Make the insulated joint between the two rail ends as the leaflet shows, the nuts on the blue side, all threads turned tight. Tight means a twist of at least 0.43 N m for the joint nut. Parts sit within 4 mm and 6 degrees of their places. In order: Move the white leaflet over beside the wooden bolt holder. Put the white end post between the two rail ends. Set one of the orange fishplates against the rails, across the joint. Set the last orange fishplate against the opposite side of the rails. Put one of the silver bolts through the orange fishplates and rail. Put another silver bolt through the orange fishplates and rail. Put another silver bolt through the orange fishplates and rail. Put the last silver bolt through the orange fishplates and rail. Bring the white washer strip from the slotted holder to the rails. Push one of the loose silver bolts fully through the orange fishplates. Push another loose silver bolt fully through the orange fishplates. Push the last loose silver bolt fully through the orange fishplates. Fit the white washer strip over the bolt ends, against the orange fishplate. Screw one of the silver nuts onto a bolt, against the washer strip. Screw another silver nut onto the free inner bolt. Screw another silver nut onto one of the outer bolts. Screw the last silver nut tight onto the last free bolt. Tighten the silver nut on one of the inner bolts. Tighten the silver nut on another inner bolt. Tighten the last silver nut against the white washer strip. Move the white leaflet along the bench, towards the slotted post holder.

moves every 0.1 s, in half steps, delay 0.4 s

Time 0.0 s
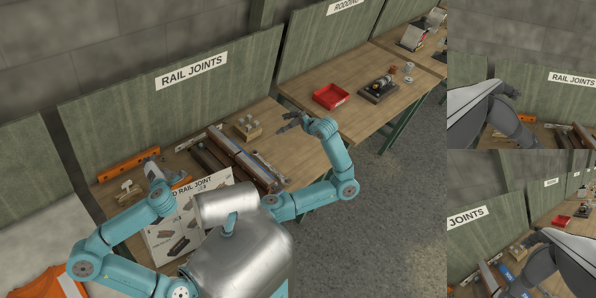C547 R578726498427565523538510592096t515488623i523605624m506606625e640753443 L466723433533559574585515450096t515512623i521394624m504394625e417734352

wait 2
Ri501500500
Ri502500500m501500500
Rm502500500
Rm502500500
hold
Ri501500500
hold
Ri501498501
R493502516494494502500t500505501i500491501m500494500 L481496492499496498500
R483504540484488506500t500511501i500486501m500488500 L449492479496490498500
R468524555478482505500t500512501i500488500m500488500 L419488468493486498500
R454550558477480503500t500513500i500490499m500488500 L402484459492484496500
R444568548481482502500t500512500i500489500m500488500 L394482455492482496500
R437576536486484499500t500512500i500488500m500488500 L391482455492482496500
R431574523489486496500t500513500i500487500m500488500 L389482454492482496500
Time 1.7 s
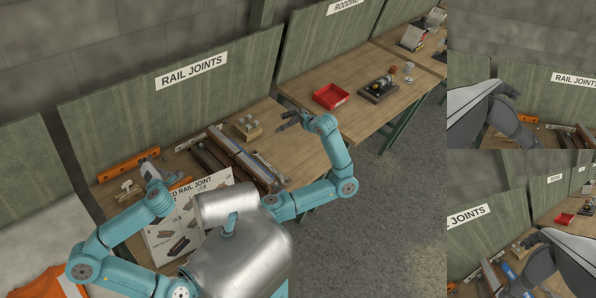C547 R577726501425564517534516593091t515493624i524596626m506601625e639752447 L461722431531560574587513453096t515512623i521394624m504394625e416736349

R425572515492486496500t500511500i500488500m500488500 L389482454492480496500
R421570508492486496500t500510500i500495500m500488500 L391480455492480496500
R419566502493486495500t500509500i500495500m500495500 L391480455492482496500
R418560498496488495500t500502500i500497500m500495500 L391482455492482496500
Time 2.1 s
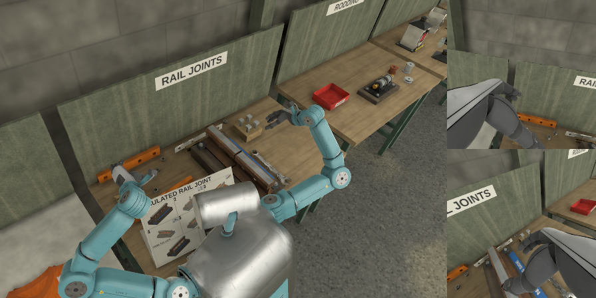C547 R566739511424564497521529593061t515508624i524583625m506586625e635756458 L439719422524563574592508463096t515512623i521394624m504394625e414740339

R417554493498488494500t500503500 L392484457493480498500
R427544490499490496500t500502499m500497499 L407484462493482498500e507490489
R443532490497492497500t501513497i499494499m500494498 L427488472496486498500
R466518494t500502500i500499500m500499500 L456492481497492500500
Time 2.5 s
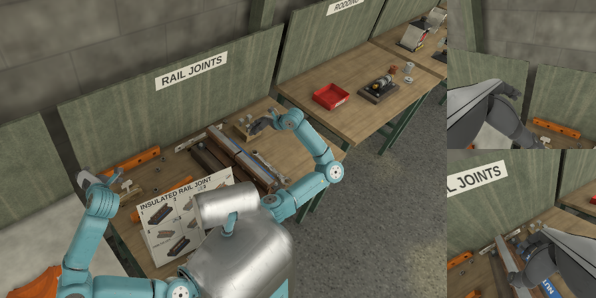C547 R549754513427566485512535593037t515520624i524573625m506572625e631759467 L415715413516567572597503475096t515512623i521394624m504394625e413743332

R486508499t500508499i500496499m500496499
Rt499495501i500503500m500503501 L499498498500498500500
hold
R500500500t500495501i500503501
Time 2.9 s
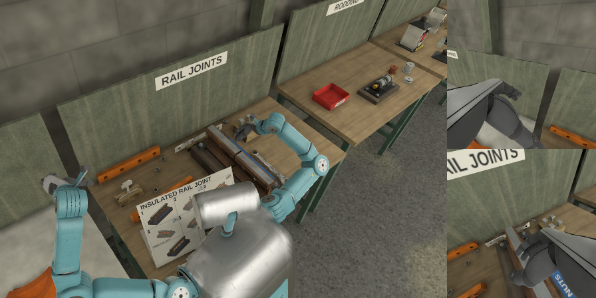C547 R534764511430568478506536593028t515525624i524569625m506569625e620770481 L395712405510570570599500486096t515512623i521394624m504394625e414741330

R500494500e500494500 L500496500
R503482497e498488501 L503482497e503486503
R505466496501500502500e494480502 L506466495501500502500e505472503
R503454497e484478508 L505454496e509460505
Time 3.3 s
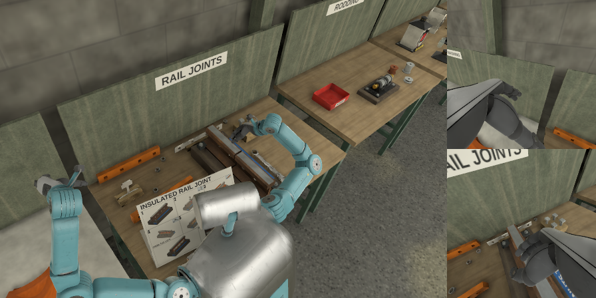C547 R532764511430568478506536593027t515527624i523568625m506569625e617772484 L393711404508571570599500488096t515512623i521394624m504394625e414741331

R500446497e473476514 L503446497e512452508
R499452498e479472509 L500452500e511454504
R498458501e490466500 L498456501e510456500
R500460500e497460497 L500458500e510456497
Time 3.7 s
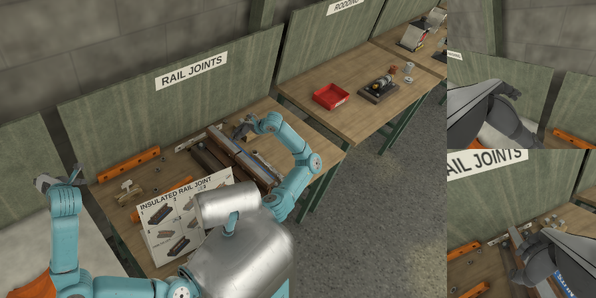C547 R533761510430568478506536593030t515524624i524570626m506570625e616770484 L393707403508571570599500488096t515512623i521394624m504394625e415738331

R500460500e497462497 L500460500e510460497
R498462501e493466498 L498464501e509462498
R498462501e495466497 L498462501e509460498
R498460501e496462495 L498460501e510456497
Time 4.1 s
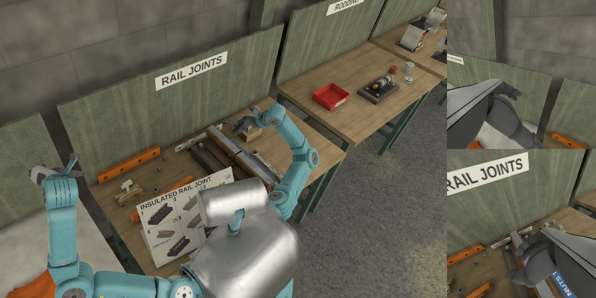C547 R533750510430568478505536593030t515524624i524570626m506570625e612764486 L394697403508570571599500488096t515512623i521394624m504394625e417728332

R498460501e495462497 L498462504e509458498
R497466503e498464494 L497468505e507462496
R497480503e502470493 L495478504e505470493
L496492501499500498500
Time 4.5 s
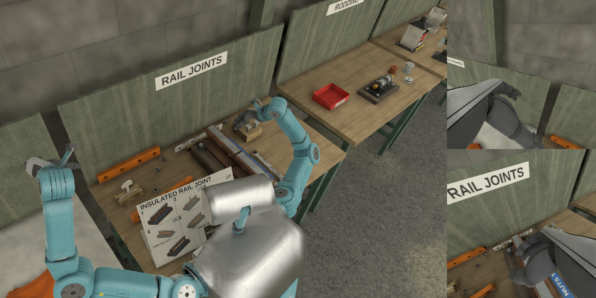C547 R533742510430568478506536593030t515524624i524570626m506570625e611756485 L393688403508570571599500488096t515512623i521394624m504394625e420719331

hold
hold
hold
hold
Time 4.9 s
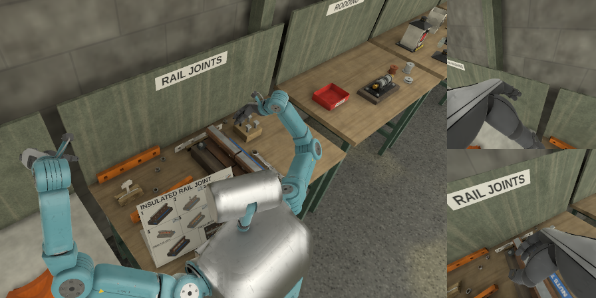C547 R532735510430568478506536593030t515524624i524570626m506570625e610748484 L393681404508570571599500488096t515512623i521394624m504394625e421711330

R500498500
R498500501499500498500 B497495503
B491487508
B484478513
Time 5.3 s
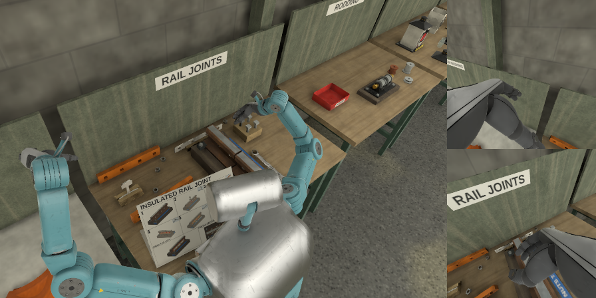C547 R532735511430568478506536593030t515524624i524570626m506570625e611748484 L393681404509571570599500488096t515512623i521394624m504394625e421711331

B479470518
B474462523
R501500502 B470456527
B467452530
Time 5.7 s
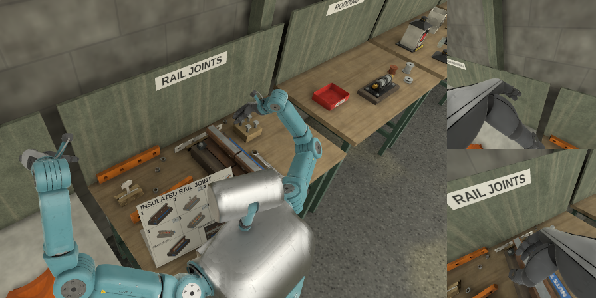C547 R533735511431569477505536593030t515524624i524570626m506570625e612748486 L394682403508571570599499489096t515512623i521394624m504394625e424711330

B465448531
B464446532
B464446533
B465447532
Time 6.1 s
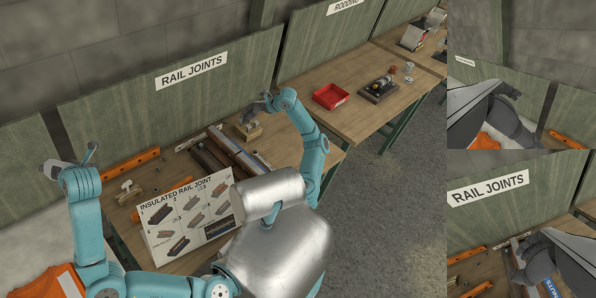C547 R542735513433569472499536593030t515524624i524570626m506570625e622748493 L411681395503571571600500496096t515512623i521394624m504394625e446711324

B467450530
B469455528
B473461524
B478468520
